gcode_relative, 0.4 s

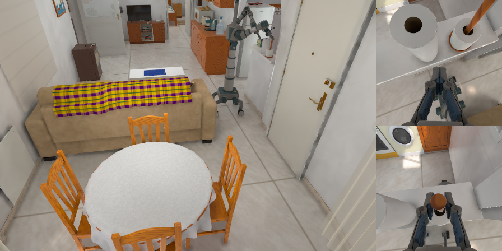R 554 -105 1268, 71 1 -70, 1 -100 0, 20. L 414 49 1240, 53 -15 -84, -28 -96 0, 0. Base. Camera -937 -3504 2190, 6 81 -58, 100 -7 0

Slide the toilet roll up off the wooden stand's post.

T1 G91 G1 X-0.2 Y-0.2 Z-1.0 A0.0 B0.0 C0.0 S45.6
T2 G91 G1 X-0.1 Y-0.3 Z0.0 A0.0 B0.0 C0.0 S0.1
